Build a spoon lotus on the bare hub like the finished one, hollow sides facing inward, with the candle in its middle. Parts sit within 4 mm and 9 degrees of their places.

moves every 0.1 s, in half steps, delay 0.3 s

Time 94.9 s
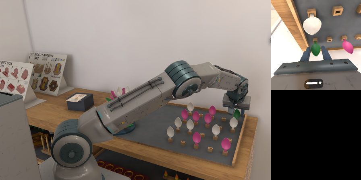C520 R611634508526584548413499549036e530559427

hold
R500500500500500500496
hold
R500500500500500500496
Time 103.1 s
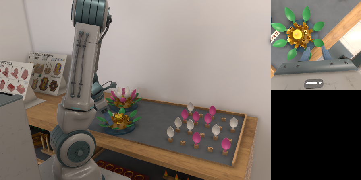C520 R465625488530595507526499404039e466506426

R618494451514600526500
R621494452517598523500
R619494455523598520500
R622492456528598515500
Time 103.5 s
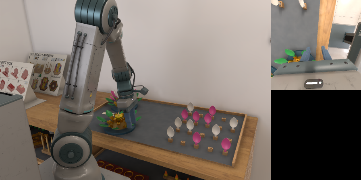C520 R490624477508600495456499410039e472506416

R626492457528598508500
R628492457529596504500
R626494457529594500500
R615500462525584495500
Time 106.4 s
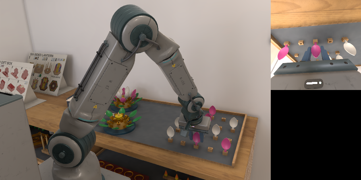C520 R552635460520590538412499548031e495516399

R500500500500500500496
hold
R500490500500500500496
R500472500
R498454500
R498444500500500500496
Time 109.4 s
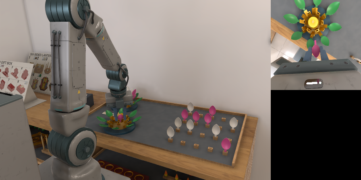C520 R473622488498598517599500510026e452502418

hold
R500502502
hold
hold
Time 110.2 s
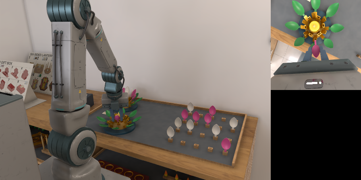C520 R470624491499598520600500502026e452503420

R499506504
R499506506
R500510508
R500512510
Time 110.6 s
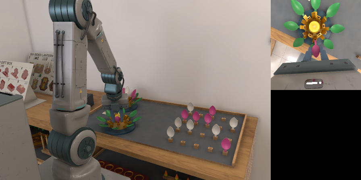C520 R470625491501598519600499503026e453503421

R500510510
R500510508
R502508508
R501504506
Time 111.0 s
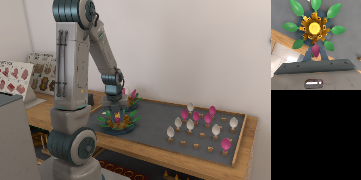C520 R470627493501598519600499503026e455504424

hold
R500502502
R500502502502500500500
hold
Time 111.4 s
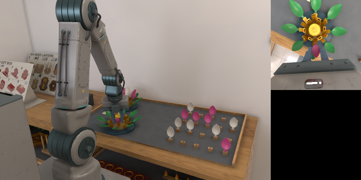C520 R470629494501598519600499503026e456504426

hold
R500502502500500500513
hold
hold
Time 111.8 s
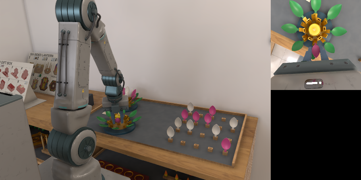C520 R470629494501598520600499503026e456504426

hold
hold
hold
R499480496
R498462492
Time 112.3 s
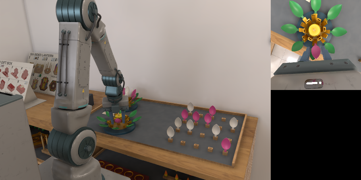C520 R470629494501598520600499503039e456504427

R500452490
R500456490
R506474491498496500500
R514492489498490498500
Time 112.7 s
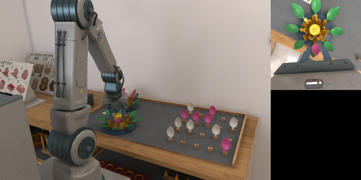C520 R470624493501598520600498503039e454503423

R539502482494474499500
R563502468489454498500
R590502453487436495500
R605502443486424493500
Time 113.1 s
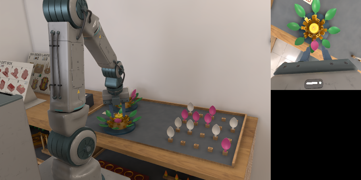C520 R472619491500598519600498509039e451502418

R614502439484420491500
R616504441485418489500
R617504443487416486500e546508503
R619502442488416484500
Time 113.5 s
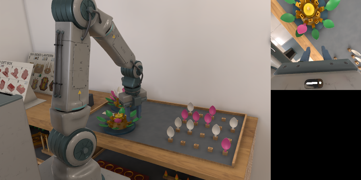C520 R489619482497599510588498548039e456503419

R621502442492416483500
R617502445494416483500
R619500444496418480500
R618500447498418480500
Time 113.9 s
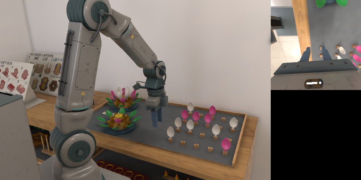C520 R514620470502600501545498589039e465505420

R618500449502416481500
R616502449505416483500
R616502449507416484500e570524443
R611502452507420486500e579532428
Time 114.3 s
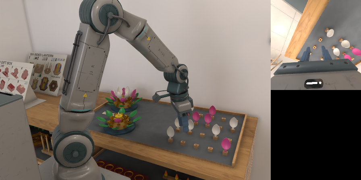C520 R539620458514599504486498599039e474507417

R597508457508430488500
R577518468508442490500
R550528483507462492500
R527530492504482497500
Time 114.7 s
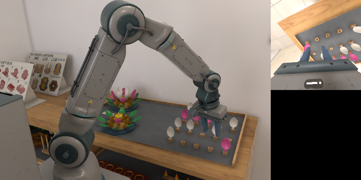C520 R566621447517596521428498569039e488512406

R510522500500494498500
R503512504500498498500
R498508502
hold
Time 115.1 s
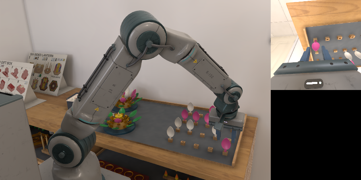C520 R575627443515595529413498550039e500519396

hold
hold
R500504502498500502500
R503512505496500503500
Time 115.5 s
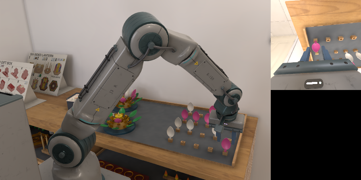C520 R575628444515595529413499549039e502520396

R504526509496500503500
R504532509496500501497
R504528507498500500500
R503518505
hold
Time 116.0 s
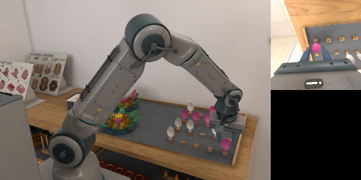C520 R575631445514595527413498549039e504522398

hold
hold
R500500500500500500496
hold
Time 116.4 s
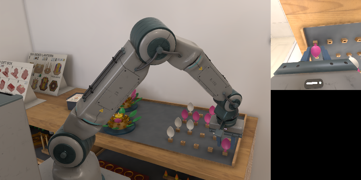C520 R576635446513596526413499549036e506524399

R500500500500500500496
hold
hold
R500500500500500500496
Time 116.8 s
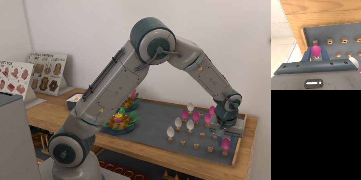C520 R576635446513596526413499549033e506524399

hold
R500500500500500500496
hold
R500490500500500500496
R500472500
R500448500
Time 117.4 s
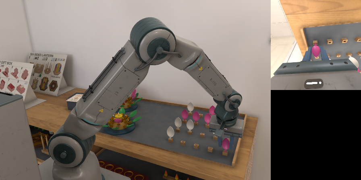C520 R576635446513596526413499549028e506524399

R498426500500500500496
R496432501
R491460504498504500500
R477482515496512503500
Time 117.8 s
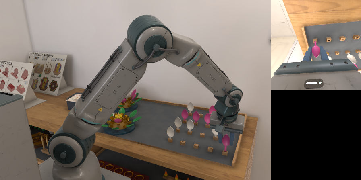C520 R576631446513596526413499549027e503522399

R453486530491524506500
R429480543488538509500
R408478556484548513500
R396482561485554517500
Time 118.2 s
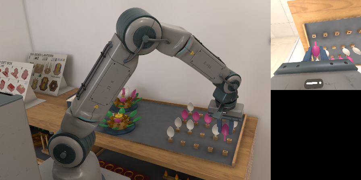C520 R574620447514596525415499553026e497517401

R391486564486556519500
R391490564488558521500
R389494566490558520500
R389500566492558522500e483498526
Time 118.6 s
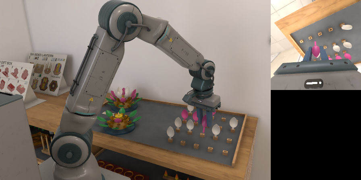C520 R559616456512599512433499574026e485510414

R390504568493556524500
R390510570497556525500
R388514572501556524500
R388518570503556526500
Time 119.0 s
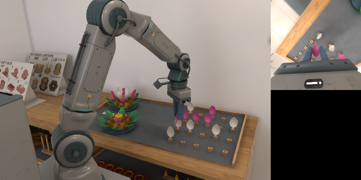C520 R535614470500600501469499595026e478509421

R390522572505556525500
R400524570507552523500
R412524559506544519500
R438522544505532513500
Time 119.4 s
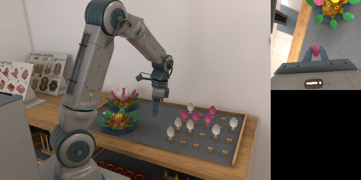C520 R509617487481598503514500599026e476509427

R463516526504520507500
R482510514
R491506506
R495506503502500500500
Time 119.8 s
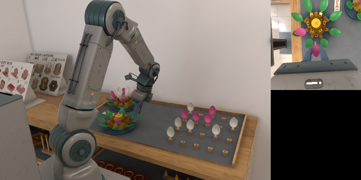C520 R491621498471595513543501590026e475510431

hold
R500502500
hold
hold
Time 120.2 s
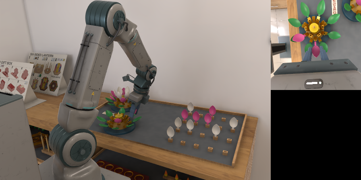C520 R487624501470594516548501588026e475510432

hold
R496504503500502500500
R495510503502504500500
R493512504
R493510504
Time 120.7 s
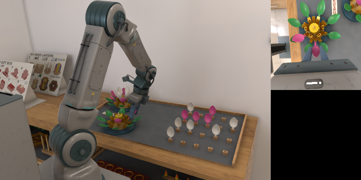C520 R487624501470594516548500587026e475510432

R491512506
R489514506
R491512504
R493508504
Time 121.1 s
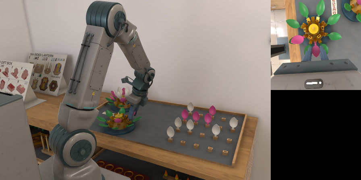C520 R486626502471594518550499587026e475511433

R496504503
R498502502
hold
hold
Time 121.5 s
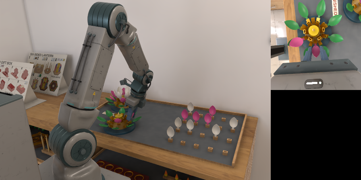C520 R484628503471594518550499587026e476512435

R500502500500500500513
hold
hold
hold
hold
